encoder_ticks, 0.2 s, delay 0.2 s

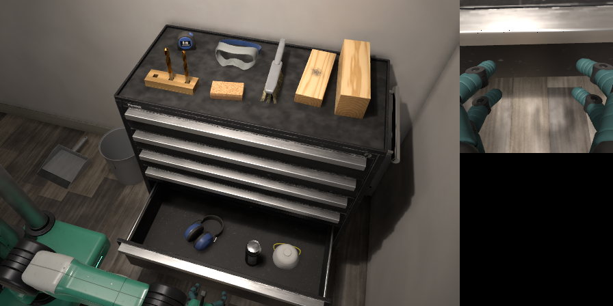R joints 0 80 103 -88 -48 87, 476 183 213, 0 74 -67, 100 0 0, 86, tips 19 -51 147, 18 51 147, -18 51 147, -18 -51 147. Torso joints 520. Camera 679 -172 1552, -19 59 -78, 96 28 -1
2054,2953,3216,1042,1501,3037,86,19,-51,147,18,51,147,-18,51,147,-18,-51,147,520

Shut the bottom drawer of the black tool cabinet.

2043,2952,3215,1052,1501,3039,86,19,-51,147,18,52,147,-18,51,147,-18,-52,146,520
